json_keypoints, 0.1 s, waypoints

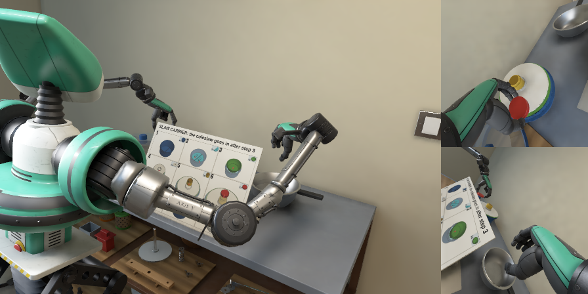R 526 -421 247, 29 33 -90, 57 69 44, 39, tips 15 20 125, 21 74 125, 4 74 125, -13 75 121, -27 77 109. L 602 125 185, -2 0 -100, -87 49 2, 46, tips 15 -15 124, 24 -77 125, 7 -76 125, -10 -43 56, -22 -42 51. Base. Camera -398 -788 617, 79 50 -35, 55 -84 5
{"right": {"points": [491.6, -460.9, 354.9, 509.3, -441.2, 234.1, 543.2, -400.1, 260.3], "thumb": [14.9, 19.6, 124.7], "index": [20.6, 73.9, 125.0], "middle": [4.0, 74.0, 125.3], "ring": [-12.7, 74.8, 121.3], "little": [-27.3, 76.9, 109.1]}, "left": {"points": [604.6, 124.7, 304.9, 573.0, 141.0, 185.6, 630.9, 108.5, 184.3], "thumb": [15.1, -15.0, 124.4], "index": [24.0, -76.9, 125.3], "middle": [6.6, -75.9, 125.4], "ring": [-9.9, -42.9, 55.7], "little": [-21.6, -41.5, 51.0]}, "base": [0.0, 0.0, 0.000]}

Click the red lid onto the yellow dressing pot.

{"right": {"points": [491.2, -461.2, 354.7, 509.4, -441.5, 234.1, 543.3, -400.5, 260.5], "thumb": [14.7, 18.8, 123.8], "middle": [4.0, 74.2, 125.3], "ring": [-12.6, 74.9, 121.2], "little": [-27.6, 77.0, 108.4]}, "left": {"points": [626.3, 107.3, 308.0, 602.5, 120.7, 188.3, 647.6, 94.8, 187.7], "thumb": [15.9, -28.8, 121.7], "index": [23.0, -68.6, 124.2], "middle": [6.5, -68.7, 123.1], "ring": [-10.2, -42.3, 55.8], "little": [-21.2, -41.5, 50.9]}, "base": [0.1, -0.4, 0.000]}
